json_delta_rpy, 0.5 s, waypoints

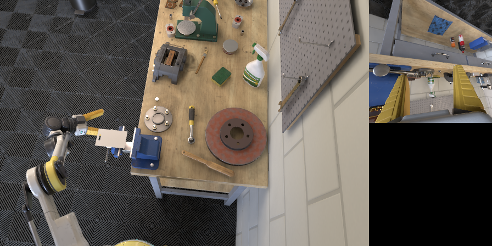R 537 489 954, 73 -44 -52, 44 89 -13, 111. Camera 274 -159 2350, 32 23 -92, 61 -79 1

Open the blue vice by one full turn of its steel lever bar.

{"arm": {"position": {"x": 6.2, "y": 5.2, "z": -2.6}, "rotation": {"roll": 1.8, "pitch": 1.2, "yaw": -0.3}}}
